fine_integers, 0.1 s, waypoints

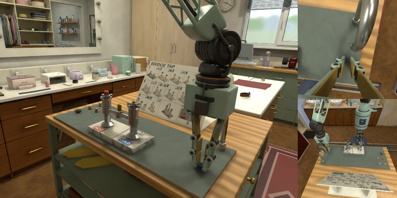R 834 -496 902, 0 0 -100, -1 -100 0, 19. Camera 323 -681 1257, 75 59 -30, 63 -78 4
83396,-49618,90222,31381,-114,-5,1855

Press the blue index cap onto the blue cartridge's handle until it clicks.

82903,-47419,96846,31405,42,-76,853
